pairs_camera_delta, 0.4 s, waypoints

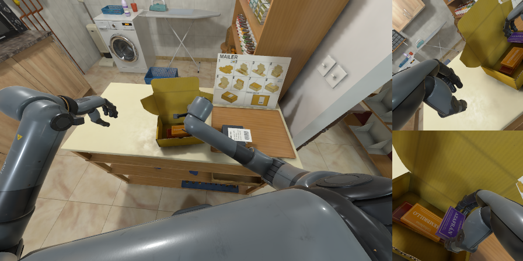R -25 -50 673, -8 58 81, -10 -82 57, 64, tips 16 8 124, 27 88 125, 6 89 125, -16 82 121. L -339 -45 514, 1 50 87, -22 85 -49, 26, tips 16 -25 124, 25 -68 125, 6 -68 124, -15 -69 121. Base. Head -12 55. Camera 1478, 0 -57 -82

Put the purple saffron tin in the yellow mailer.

R: position x=-48 y=+24 z=+37 rotation rx=+0.1 ry=-0.2 rz=+0.0 grip=-15 thumb thumb_x=+6 thumb_y=+39 thumb_z=-8 index index_x=-2 index_y=-24 index_z=-3 middle middle_x=+0 middle_y=-15 middle_z=-2 ring ring_x=+0 ring_y=+0 ring_z=+0 | L: position x=+0 y=+0 z=+0 rotation rx=+0.0 ry=+0.1 rz=+0.0 grip=+1 thumb thumb_x=+0 thumb_y=+0 thumb_z=+0 index index_x=+0 index_y=+0 index_z=+0 middle middle_x=+0 middle_y=+0 middle_z=+0 ring ring_x=+0 ring_y=+0 ring_z=+0 | base forward=+0 left=+0 turn_left=+0.0 | head pan=-0.2 tilt=-0.1
